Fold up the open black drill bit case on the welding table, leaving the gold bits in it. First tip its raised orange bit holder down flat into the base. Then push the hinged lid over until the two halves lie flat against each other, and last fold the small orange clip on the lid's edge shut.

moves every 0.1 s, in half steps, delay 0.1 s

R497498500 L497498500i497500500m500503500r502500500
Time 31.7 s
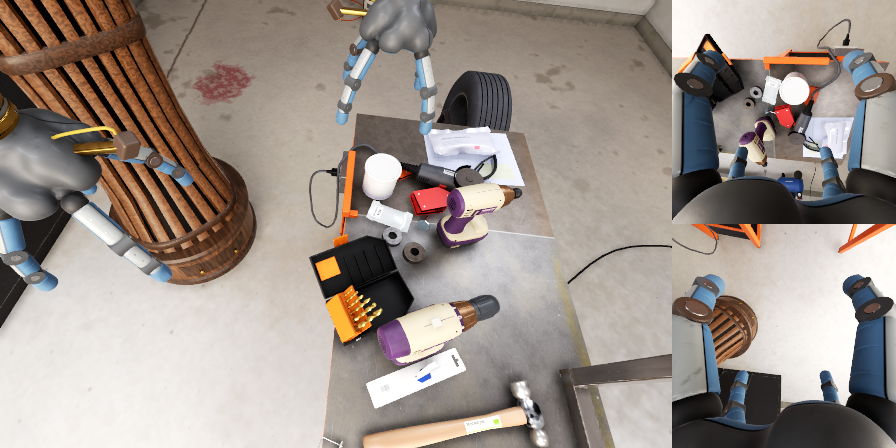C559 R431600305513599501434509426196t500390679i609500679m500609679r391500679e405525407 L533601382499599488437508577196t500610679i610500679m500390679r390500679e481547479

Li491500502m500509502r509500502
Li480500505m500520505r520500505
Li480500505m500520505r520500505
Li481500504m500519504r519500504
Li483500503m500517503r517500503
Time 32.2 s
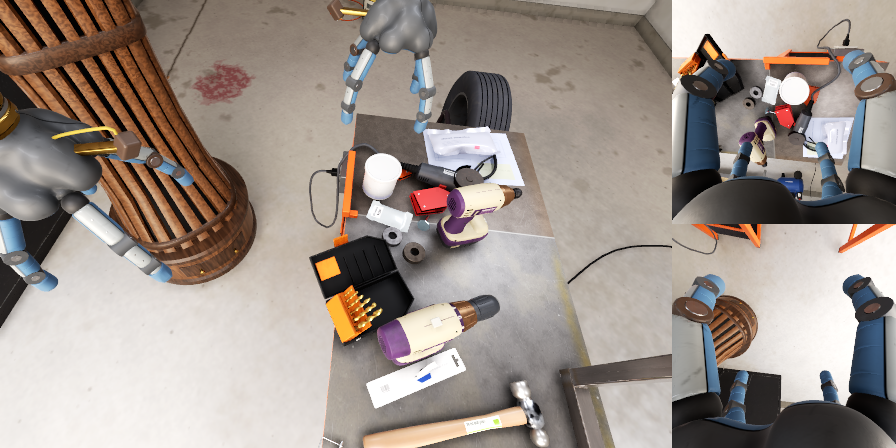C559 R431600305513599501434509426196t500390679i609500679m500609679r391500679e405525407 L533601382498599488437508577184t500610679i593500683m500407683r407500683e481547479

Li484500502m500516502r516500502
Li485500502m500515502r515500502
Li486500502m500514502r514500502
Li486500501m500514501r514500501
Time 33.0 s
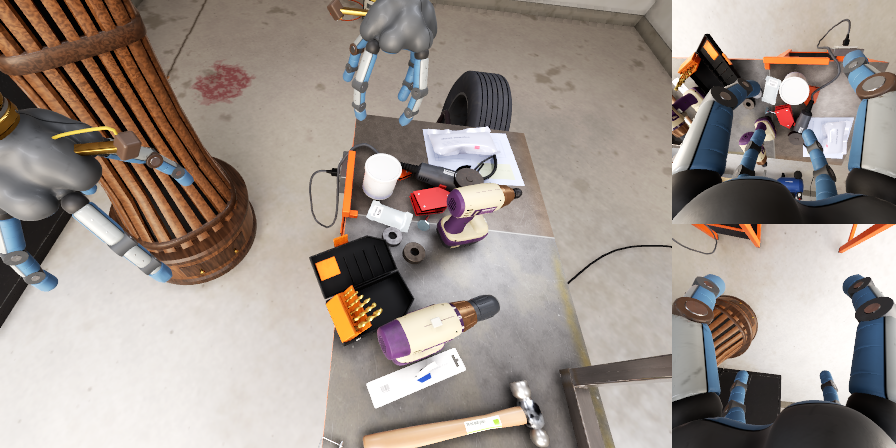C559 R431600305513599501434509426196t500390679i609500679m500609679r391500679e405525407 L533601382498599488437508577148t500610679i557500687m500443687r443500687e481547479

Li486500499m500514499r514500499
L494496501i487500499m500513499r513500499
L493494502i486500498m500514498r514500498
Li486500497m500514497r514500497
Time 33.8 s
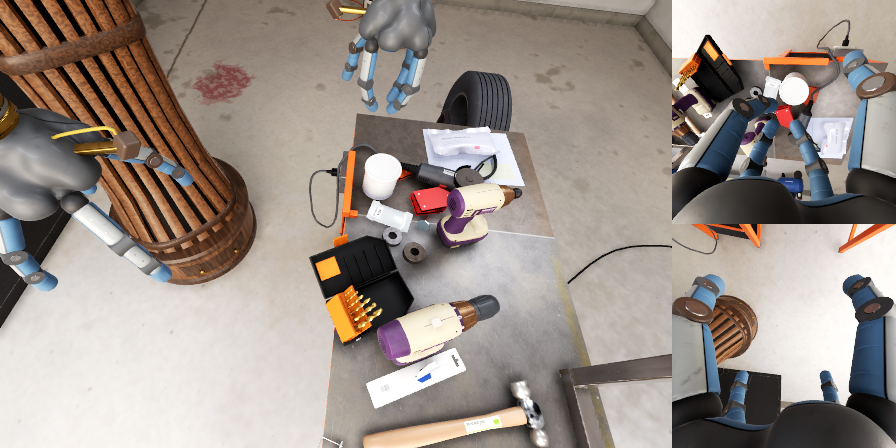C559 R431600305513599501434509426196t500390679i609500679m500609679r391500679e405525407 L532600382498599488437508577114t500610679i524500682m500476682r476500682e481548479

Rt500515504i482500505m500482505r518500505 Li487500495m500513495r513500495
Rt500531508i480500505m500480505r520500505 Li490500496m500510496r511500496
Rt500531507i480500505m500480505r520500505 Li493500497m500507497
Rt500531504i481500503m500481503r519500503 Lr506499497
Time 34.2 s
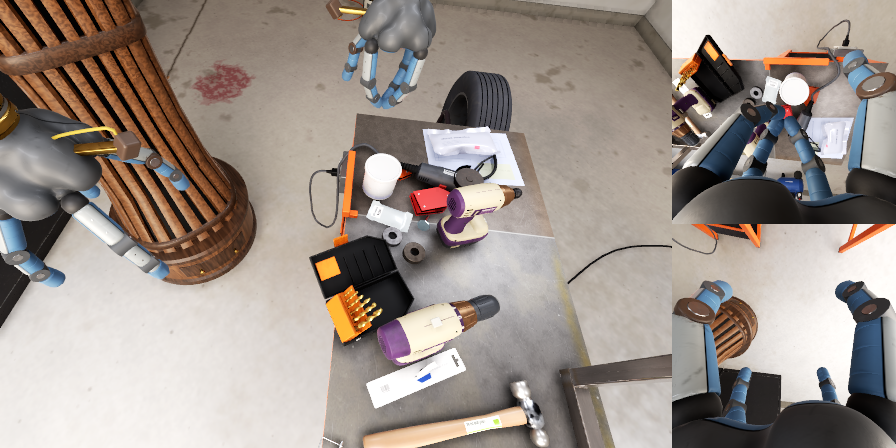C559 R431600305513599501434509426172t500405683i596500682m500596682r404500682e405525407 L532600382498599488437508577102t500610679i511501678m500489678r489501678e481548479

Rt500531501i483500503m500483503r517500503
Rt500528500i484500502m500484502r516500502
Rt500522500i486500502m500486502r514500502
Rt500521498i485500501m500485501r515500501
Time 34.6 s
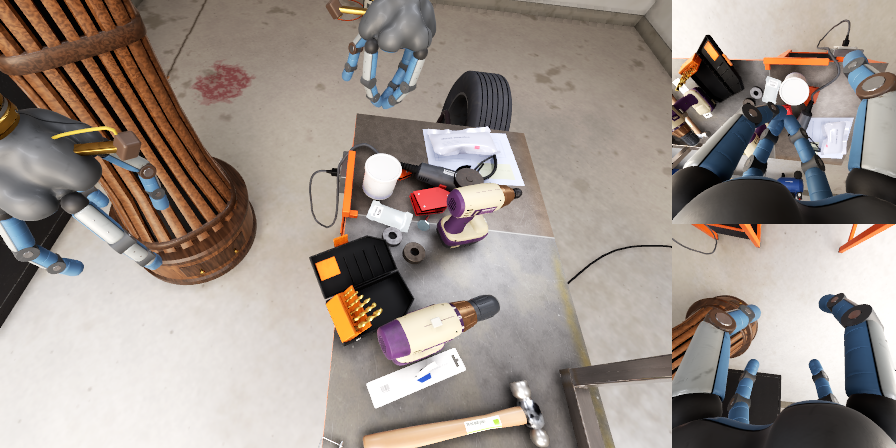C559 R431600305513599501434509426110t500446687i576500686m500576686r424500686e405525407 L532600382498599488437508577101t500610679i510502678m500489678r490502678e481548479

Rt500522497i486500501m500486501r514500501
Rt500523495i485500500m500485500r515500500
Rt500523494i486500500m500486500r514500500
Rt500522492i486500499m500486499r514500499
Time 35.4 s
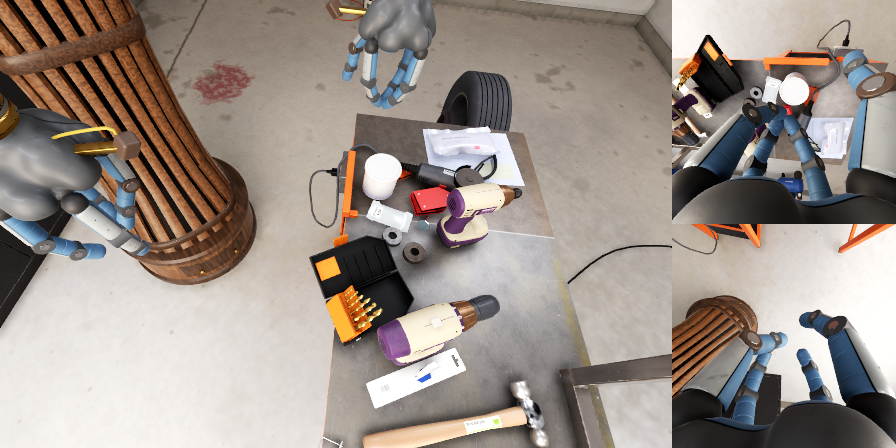C559 R431600305513599501434509426028t500495676i542500686m500542686r458500686e405525407 L532600382498599488437508577101t500610679i510502678m500489678r491502678e481548479

Rt500501499i487500497m500487497r513500497
Rt500502498i486500496m500486496r514500496
Rt500503498i486500496m500486496r514500496
Rt500502498i487500496m500487496r513500496
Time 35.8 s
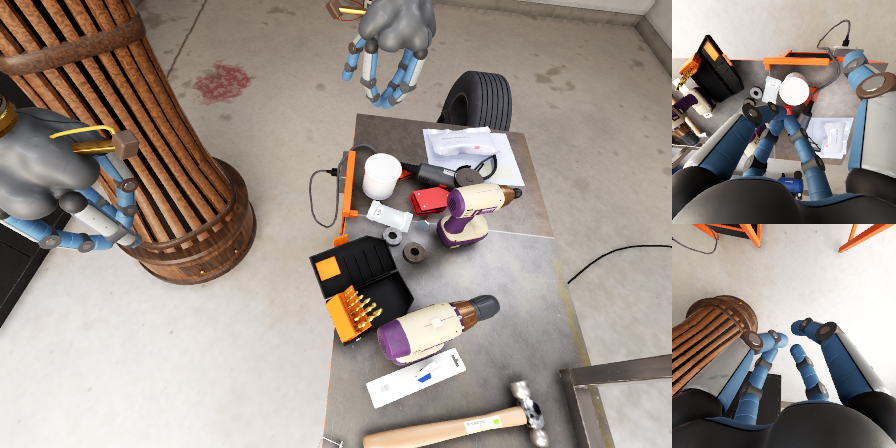C559 R431600305513599501434509426011t500496675i526500683m500526683r474500683e405525408 L532600382498599488437508577101t500610679i510502678m500489678r491502678e481548479

R501498498498496499500i487500495m500487495r513500495 L498496499498500499500
R507496498494490501500i488500495m500488495r512500495 L499494492497500497500
R511494496490484500500 L501490486495500496500
R515494497487480500500t500499501 L501490483494500495500
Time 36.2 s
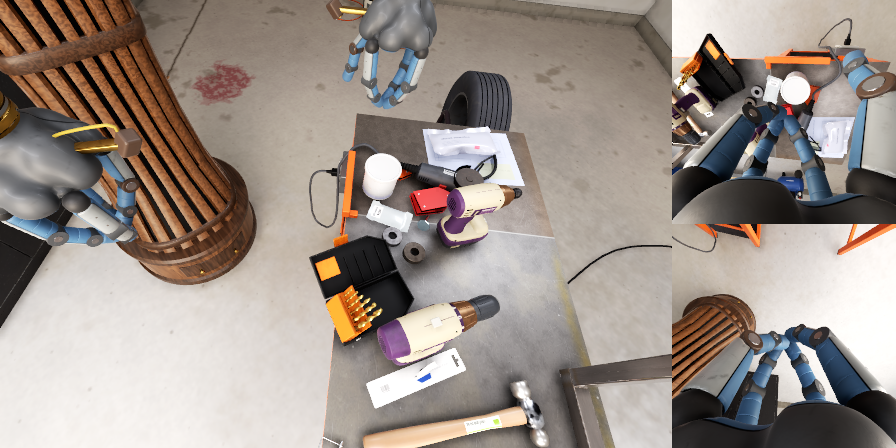C559 R432600305513599499437507423000t500498673i514500680m500513679r486500680e404526408 L533600381499599487437509577101t500610679i510502678m500489678r491502678e481548479

R518494497487478500500t500497503 L502488481494502495500
R519494495486476499500 L501488480494502495500
R519496493484476500500 L502488478494500495500
R521494494484476500500 L504488477492500494500
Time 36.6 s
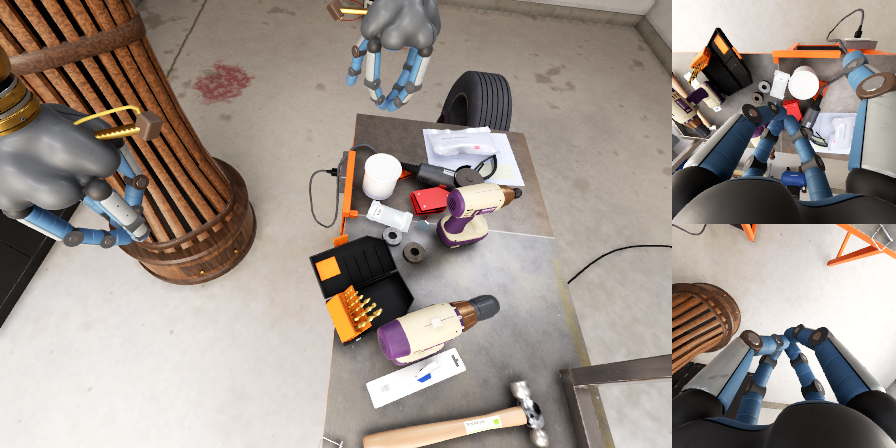C559 R436598303514599491450499413000t500498674i514500680m500512679r486500680e402529411 L534598377503598483438515577101t500610679i510502678m500489678r491502678e481548478

R521494494484474500500 L504488477492500494500
R522492495483472499500 L504488477492500494500
R522494495483472499500 L505486475491502492500
R524494494483470499500 L505484475491502492500
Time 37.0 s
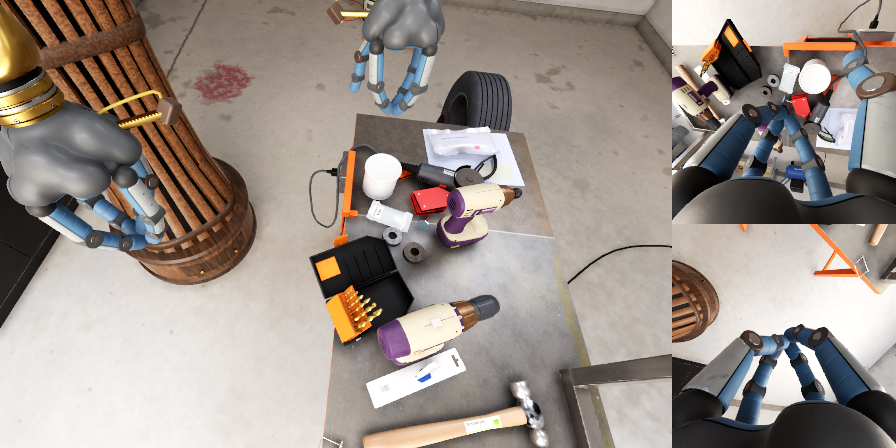C559 R442597301516597482469488406000t500498674i514500680m500513679r486500680e398534413 L536596371507597478439522576101t500610679i510502678m500489678r491502678e481548477

R524494494482468500500e485518503 L505484475492500494500
R525492492480468499500 L505486473492500494500
R525492492480470499500 L506486471491502492500e505494494
R525494492480470499500 L505486473491502492500e505496494
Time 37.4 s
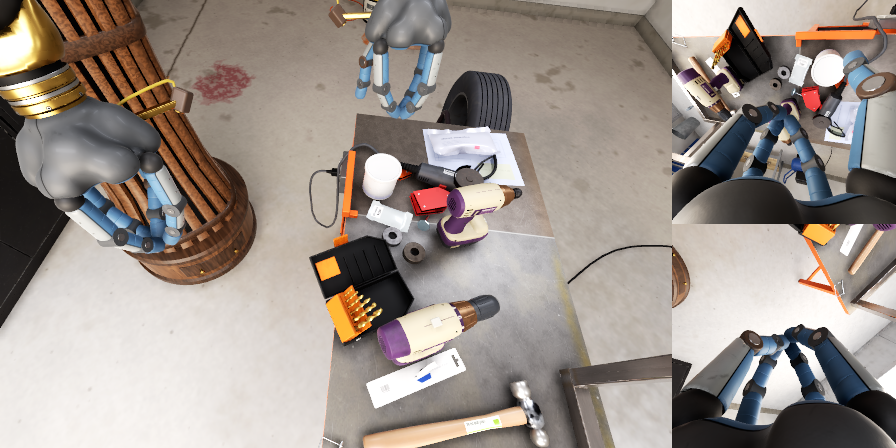C559 R448596299521594473492474404000t500498674i514500680m500513679r486500680e394539414 L538593365511595472441529575101t500610679i510502678m500489678r491502678e481548475

R525494492480468499500 L505484473491500492500e504498493
R525492492483468499500 L505484473491500492500
R526492490483468499500 L505484473489500491500
R526494490480468499500 L505486473489502491500
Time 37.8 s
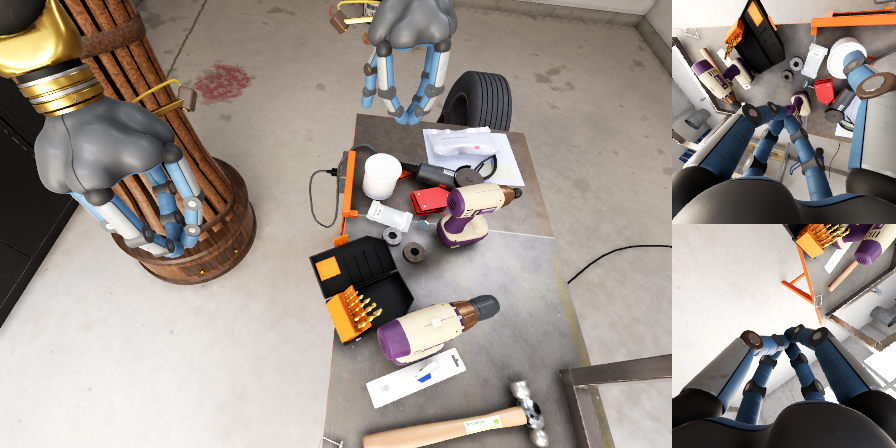C559 R455595297528590466515461409000t500498674i514500680m500513679r486500680e388545414 L540590359516592465443538573101t500610679i510502678m500489678r491502678e482547474

R525494492480468499500 L505486473491502492500
R526492493480468499500 L506486471491500492500
R525492492480468499500 L506486471491500492500
R523494491480468499500 L506484474491502492500
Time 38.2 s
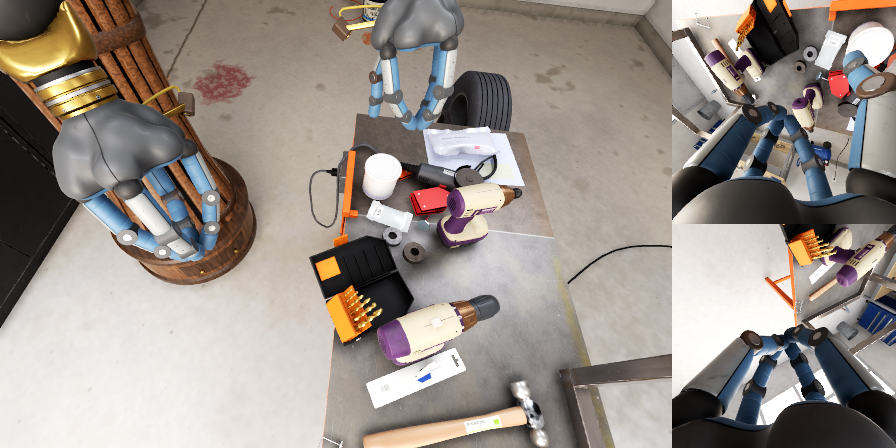C559 R462593295537584461537448423000t500498674i514500680m500513679r486500680e383550411 L542587352521588459446546570101t500610679i510502678m500489678r491502678e481548472

R525494489481466498500e485514480 L506484474491502492500
R526492490481466498500 L505486473491500492500
R525492492480468499500 L503486471491500492500
R523494491480468499500 L505486473491500492500
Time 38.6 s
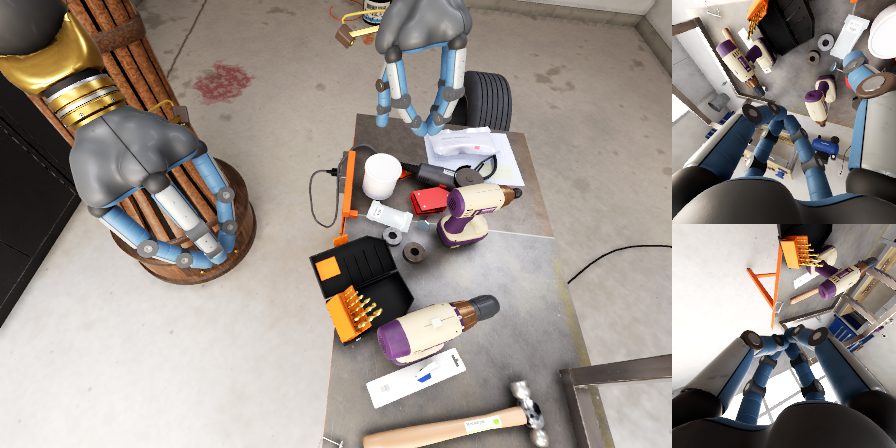C559 R469592293547578460554438443000t500498674i514500680m500513679r486500680e379554407 L544584345525584453449553568101t500610679i510502678m500489678r491502678e481548470

R525494492483468499500 L506486474491500492500
R526492490483468499500 L505486473491502492500e505494491
R525492489480468499500 L506484471491502492500e508494491
R523492491480468499500 L506484474491500492500e505496488
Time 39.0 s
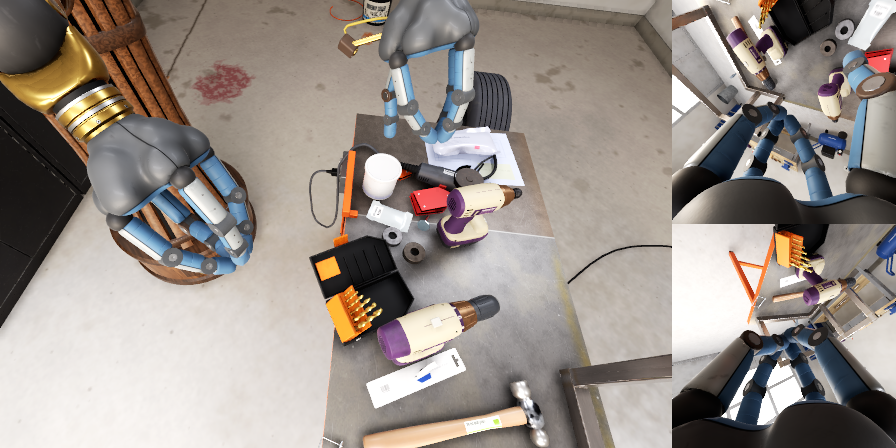C559 R476590291556573462566432467000t500498674i514500680m500513679r486500680e375558401 L546581339529580447453560564101t500610679i510502678m500489678r491502678e481548468

R525492492481468498500 L505486473491500492500
R525492489481468498500 L505484473491502492500
R525494489482468500500 L505484473491502492500
R523492491482468500500 L505486473491500492500
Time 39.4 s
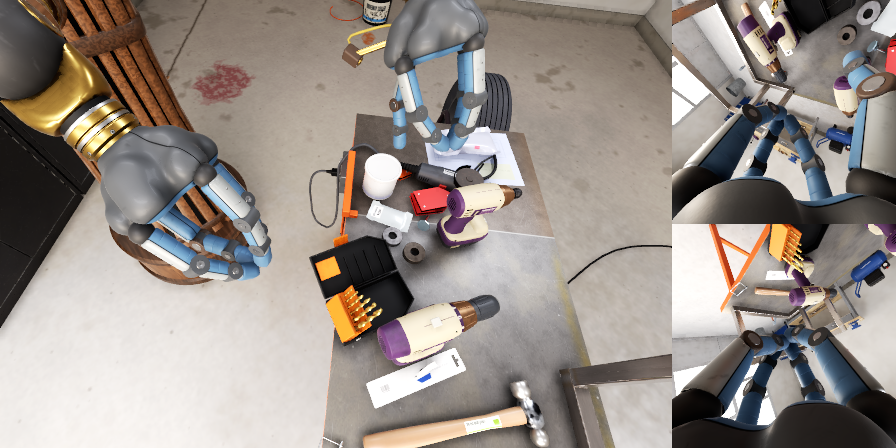C559 R483589289565568466570429495000t500498674i514500680m500513679r486500680e374559395 L549578332533574442457567560101t500610679i510502678m500489678r491502678e481547466

R523492491483470499500 L505488475491500492500
R522492489483472499500e513490469 L504486477491500492500
R520490491483472499500e516486469 L504486477492502494500
R519492493484472497500e512486466 L504488477492502494500
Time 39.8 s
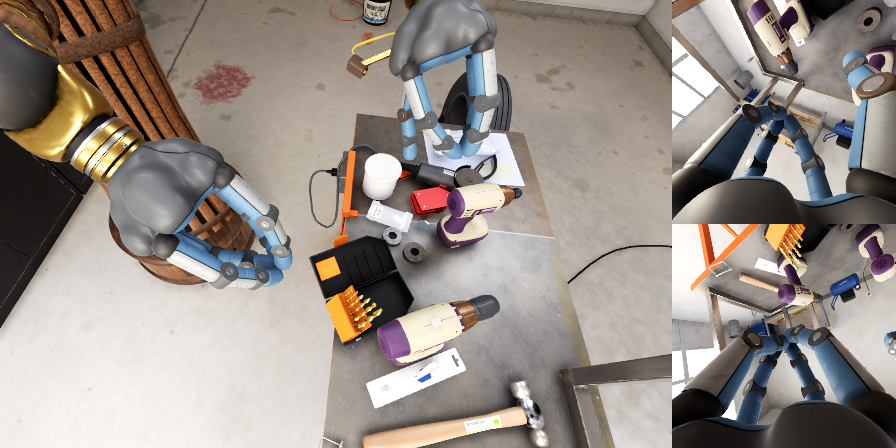C559 R489588286572564473569431521000t500498674i514500680m500513679r486500680e375558388 L551575326537568437460573556101t500610679i510502678m500489678r491502678e481548464

R519494493486474499500 L504486477492500494500
R519494493486476499500 L502488478492500494500
R519492493486476499500 L502488481492500494500
R516494493487478500500 L502490481494500495500
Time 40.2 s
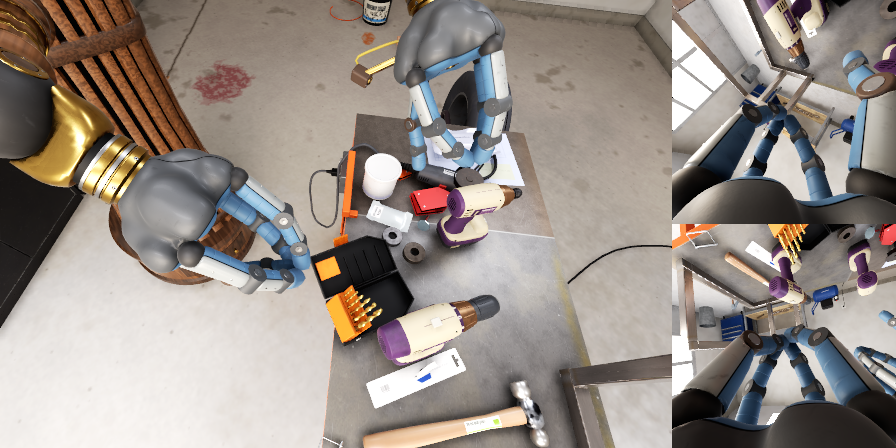C559 R495587285577561481562434543000t500498674i514500680m500512679r486500680e377556381 L552573321539563433464578552101t500610679i510502678m500489678r491502678e481547461

R514494493487478500500 L502490481494500495500
R516492493487478500500 L501488483494502495500
R514492493489482501500 L500488484494502495500
R508494496492486501500 L500492487495500496500
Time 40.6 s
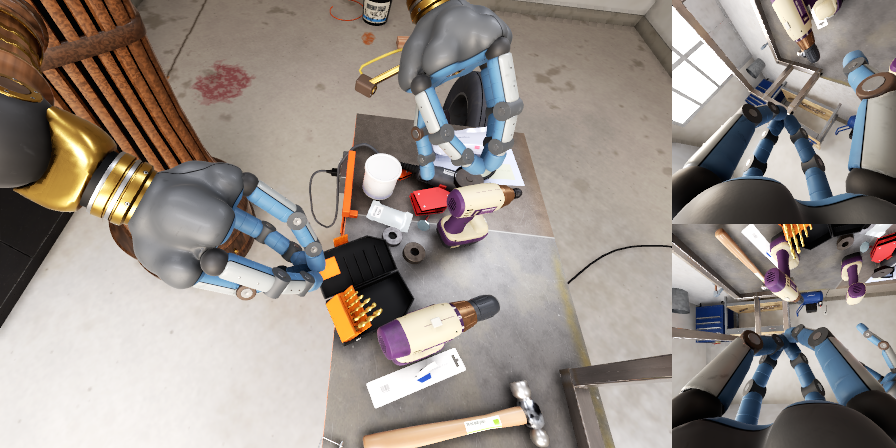C559 R499586283580559488553440559000t500497674i514500680m500512679r486500680e379553374 L554571316541558430467581549101t500610679i510502678m500489678r491502678e481547459

R504496498496490499500 L498494493497500497500
L497496497
R497496500498500499500
R496498502
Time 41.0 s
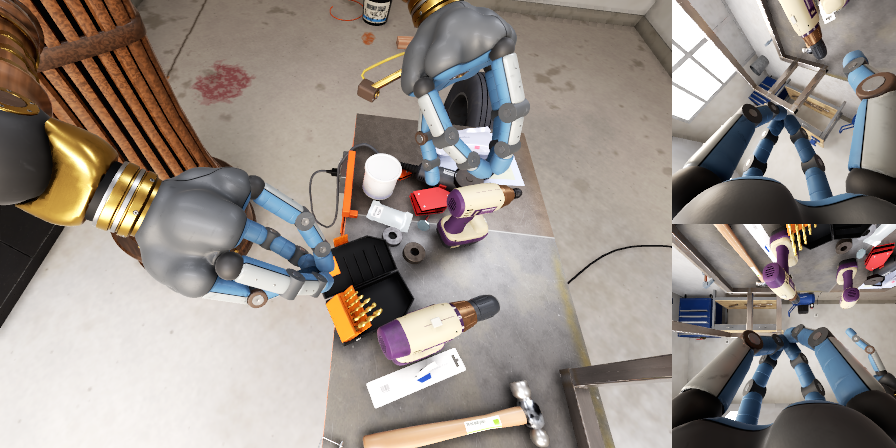C559 R501585283580559492549443566000t500497674i514500680m500512679r486500680e380551371 L554570314542556428469583547101t500610679i510502678m500489678r491502678e480547458

hold
hold
hold
R497496500e512498495 L496496502e511498496
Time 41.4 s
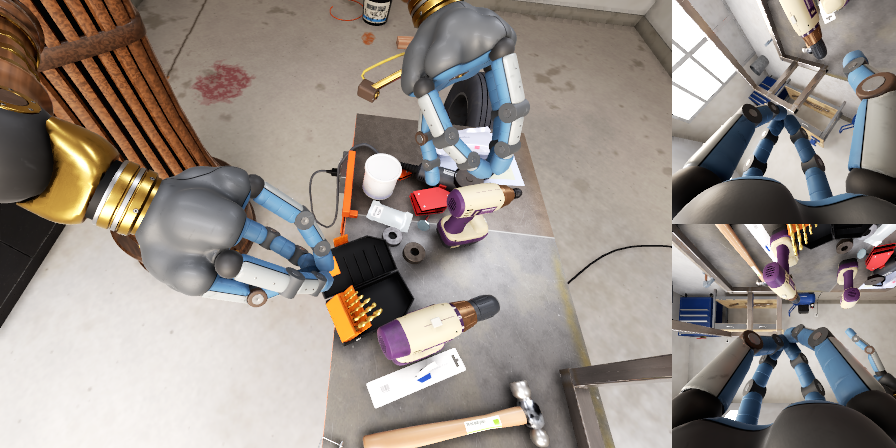C559 R501585283580559492549443566000t500497674i514500680m500512679r486500680e380551371 L554570314542556428469583547101t500610679i510502678m500489678r491502678e480547458

Re514504496 Le514504496
Re511508493 L497496500e511508493
Re509510492 Le511508493
Re511514493 Le514512493
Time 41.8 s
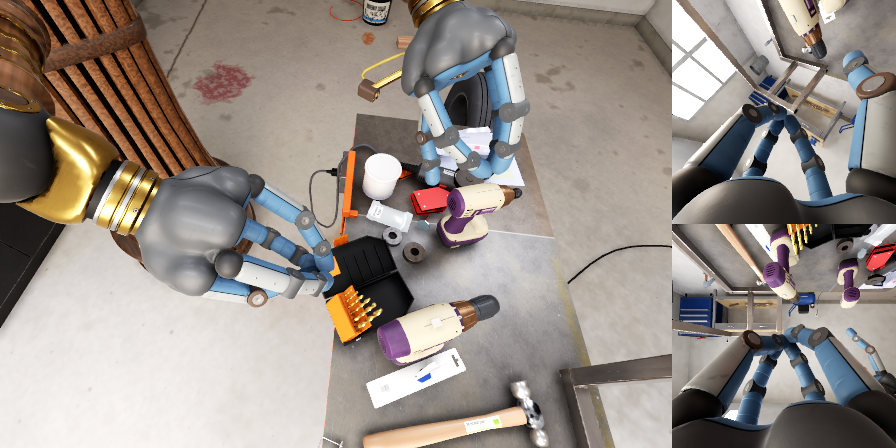C559 R501585283580559492549443566000t500497674i514500680m500512679r486500680e381553372 L554570314542556428469583547101t500610679i510502678m500489678r491502678e482549459

Re511516493 Le514514493
Re512518492 Le514516493
Re514520493 Le514518493
Re515522491 Le515520491
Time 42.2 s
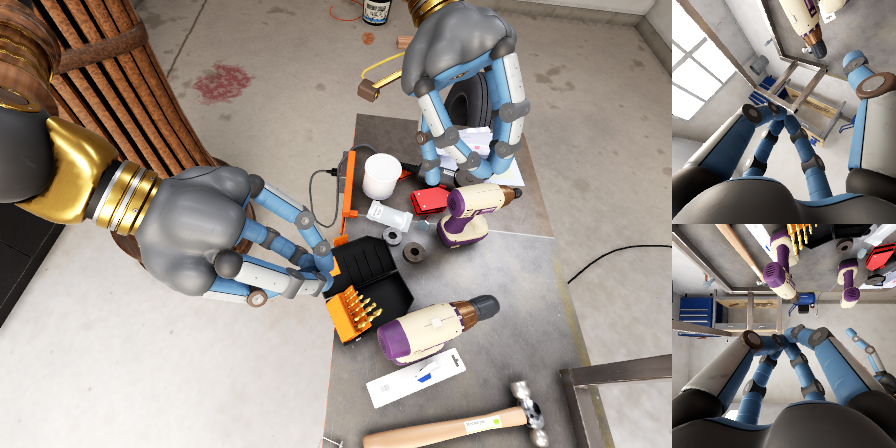C559 R501585283580559492549443566000t500497674i514500680m500512679r486500680e382558372 L554570314542556428469583547101t500610679i510502678m500489678r491502678e484553458

Re515522491 Le516520493
Re515524491 Le516520493
Re515524491 Le515520491
Re515522491 Le515520491
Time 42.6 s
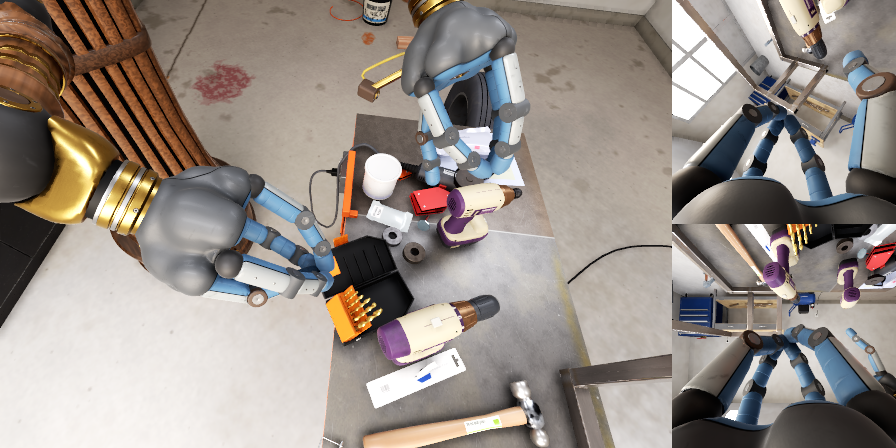C559 R501585283580559492549443566000t500497674i514500680m500512679r486500680e384565372 L554570314542556428469583547101t500610679i510502678m500489678r491502678e486558458

Re513522490 Le515518491
Re515522489 Le515518491
Re516522490 Le515518491
Re516522490 Le515518491
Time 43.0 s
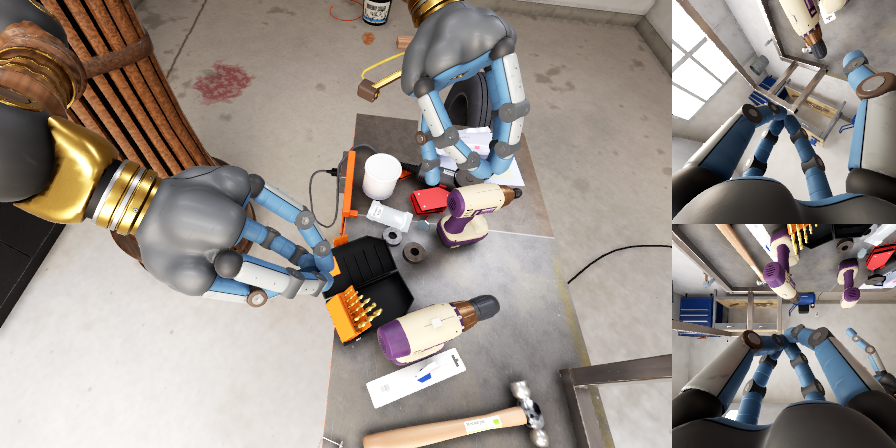C559 R501585283580559492549443566000t500497674i514500680m500512679r486500680e386571371 L554570314542556428469583547101t500610679i510502678m500489678r491502678e489564457

Re516520490 Le515518491
Re516520490 Le515518491
Re516520490 Le516518490
Re515520489 Le515518489
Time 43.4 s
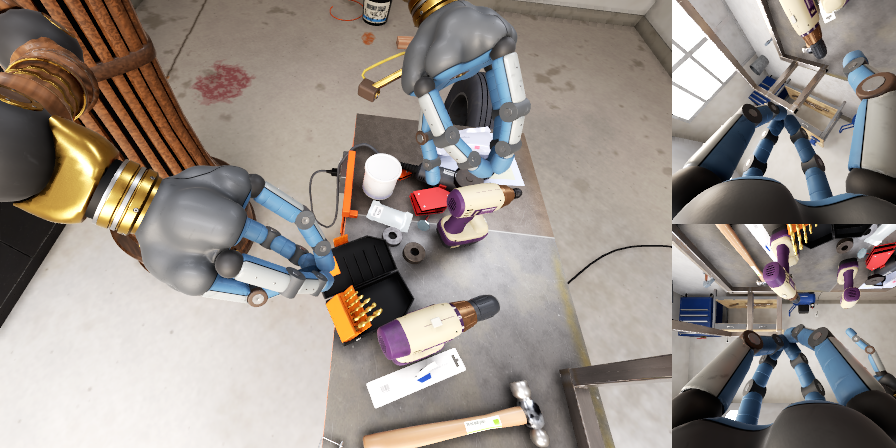C559 R501585283580559492549443566000t500497674i514500680m500512679r486500680e389577371 L554570314542556428469583547101t500610679i510502678m500489678r491502678e492568457

Re515518489 Le513518490
Re516518490 Le513516490
Re516518490 Le513516490
Re513514490 Le512512492
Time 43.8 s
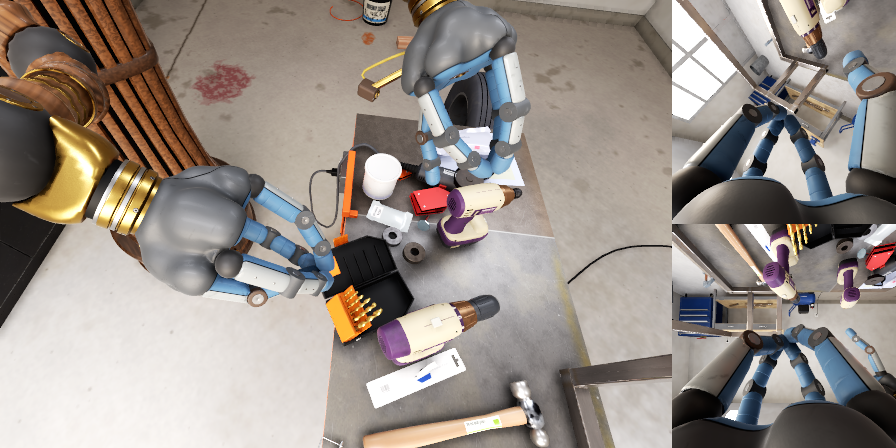C559 R501585283580559492549443566000t500497674i514500680m500512679r486500680e391583370 L554570314542556428469583547101t500610679i510502678m500489678r491502678e495573455

Re510508490 Le509508492
Re508506491 Le505506494
R496500502 L496500502
Re505502494 Le502504494
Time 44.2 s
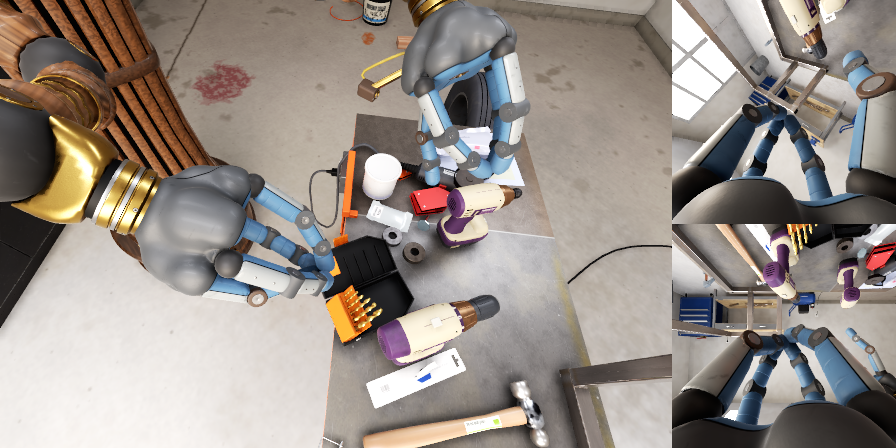C559 R501585283580559492549443566000t500497674i514500680m500512679r486500680e393586369 L554570314542556428469583547101t500610679i510502678m500489678r491502678e497575455

hold
L497498500
hold
R496500499
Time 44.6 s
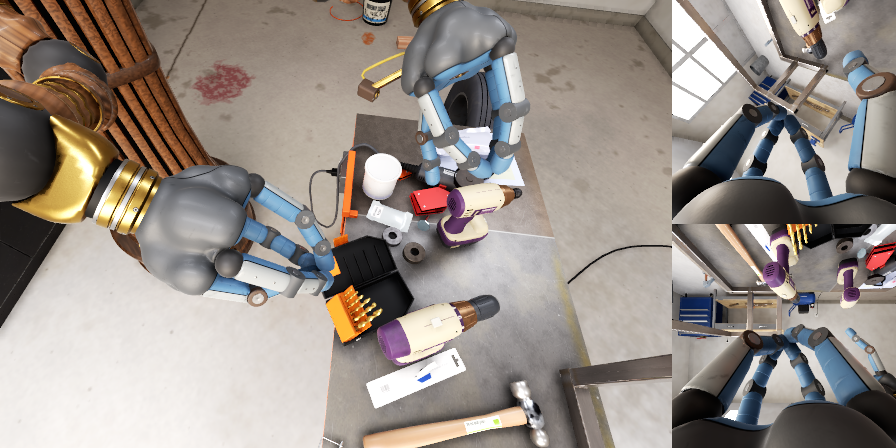C559 R501585283580559492549443566000t500497674i514500680m500512679r486500680e394587369 L554570314542556428469583547101t500610679i510502678m500489678r491502678e497576455

hold
hold
R496500502
R496506502e504502495 L497506500e501506496
R497516500e505512494 L497516500e501516496
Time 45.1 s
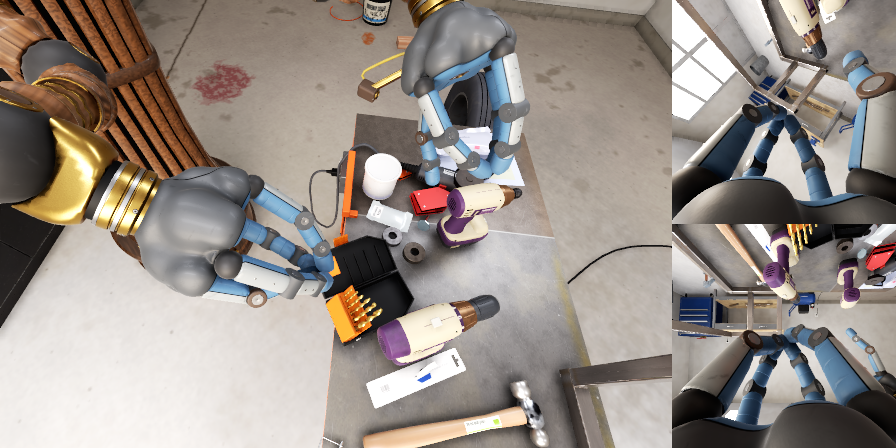C559 R501585283580559492549443566000t500497674i514500680m500512679r486500680e393587369 L554570314542556428469583547101t500610679i510502678m500489678r491502678e497576455

R497526500e504524493 L497526500e501528496
R497534500e502532494 L497534500e501536496
R497544500e501538496 L496542502e498542496
R497550500e498540496 L496550502e495546496
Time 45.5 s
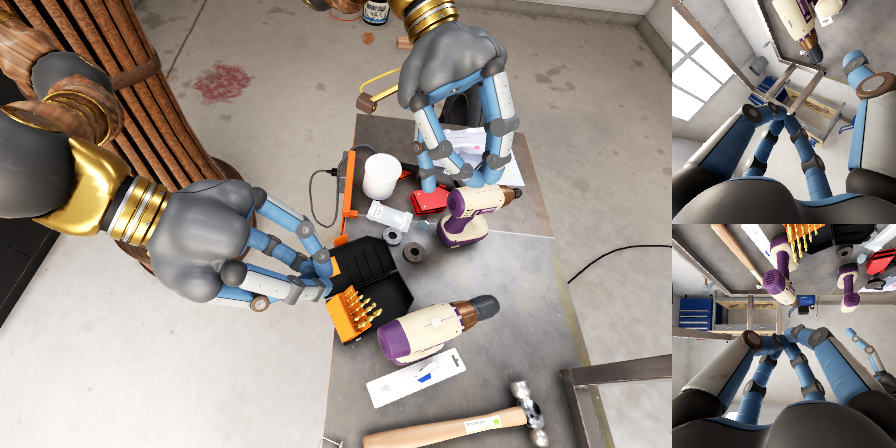C559 R501591283580559492549443566000t500497674i514500680m500512679r486500680e394593369 L554576314542556428469583547101t500610679i510502678m500489678r491502678e497582455

R496544502e499538494 L497544500e498542496
R496538502e502536494 L497536500e501538496
R496536502e502536494 L496534502e501538496
R497538500e502536494 L494538501e499538494
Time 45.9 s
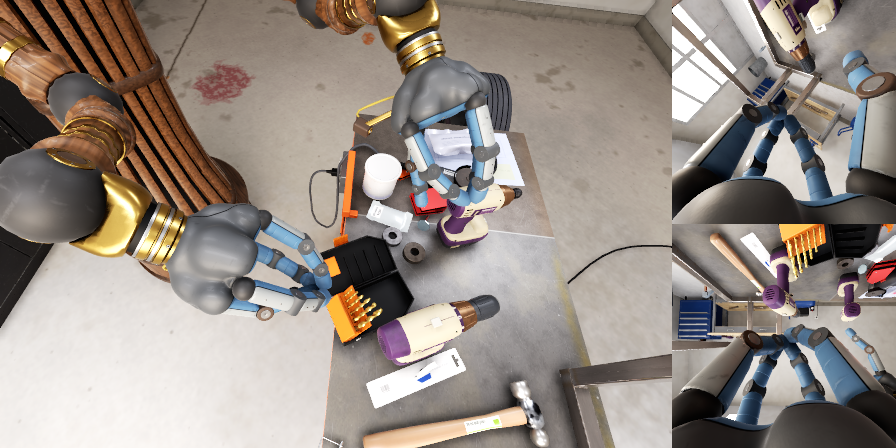C559 R501602283580559492549443566000t500497674i514500680m500512679r486500680e393603369 L554587314542556428469583547101t500610679i510502678m500489678r491502678e497592455

R496536499e502534494 L496536499e501536496
R497538500e502534494 L497536500e501536496
R497536500e502534494 L497536500e501538496
R497538500e502536494 L497538500e499540494
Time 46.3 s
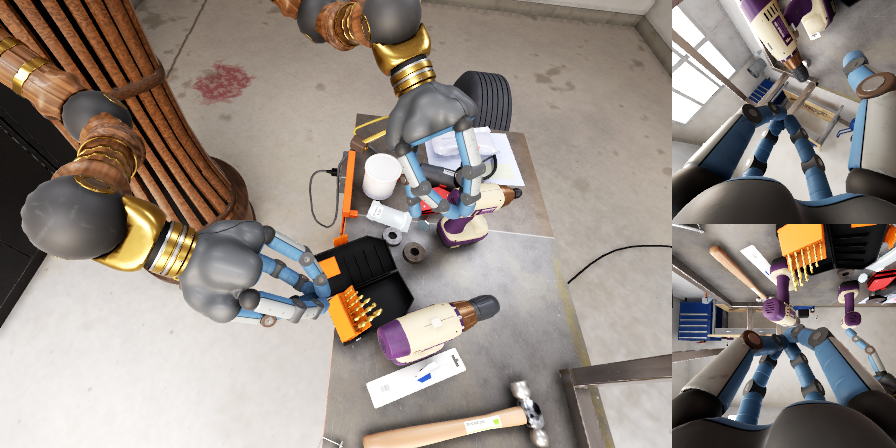C559 R501611283580559492549443566000t500497674i514500680m500512679r486500680e393612369 L554596314542556428469583547101t500610679i510502678m500489678r491502678e497601455

R497538500e502536494 L497538500e499540494
R496536502e504534495 L497536500e501538496
R496536502e504534495 L497536500e501536496
R497538500e502534494 L496536502e501538496
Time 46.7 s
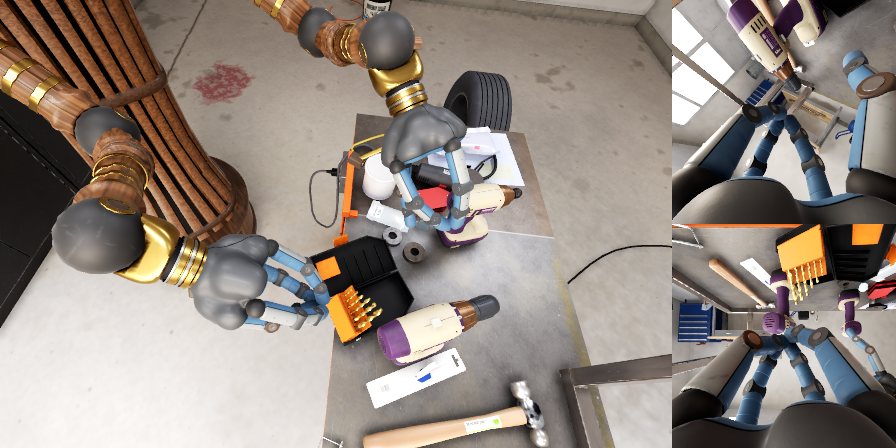C559 R501620283580559492549443566000t500497674i514500680m500512679r486500680e393621369 L554605314542556428469583547101t500610679i510502678m500489678r491502678e497610455

R497538500e502534494 L496536502e501538496
R497536500e502536494 L497536500e501538496
R497536500e502536494 L497536500e501538496
R497538500e502536494 L497536500e501538496
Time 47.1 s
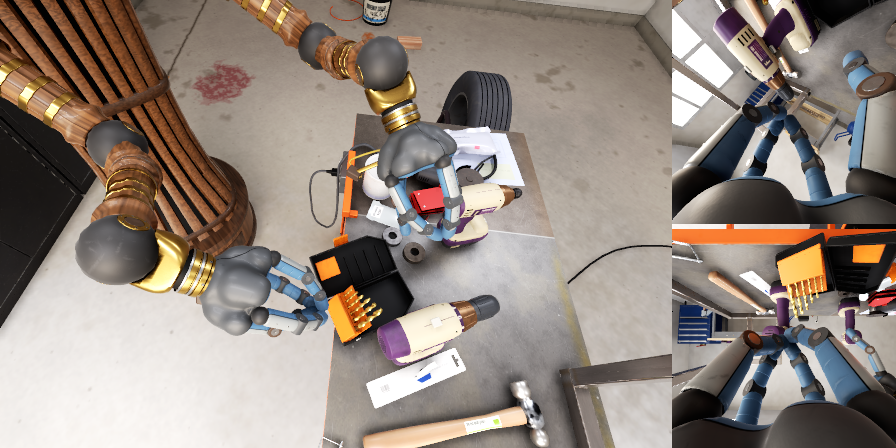C559 R501628283580559492549443566000t500497674i514500680m500512679r486500680e393629369 L554613314542556428469583547101t500610679i510502678m500489678r491502678e497619455

R496538502e503536497 L497538500e501538496
R496534502e504534495 L497534500e501538496
R497526500e505530494 L497526500e504532495
R497516500e506520492 L497516500e504522495
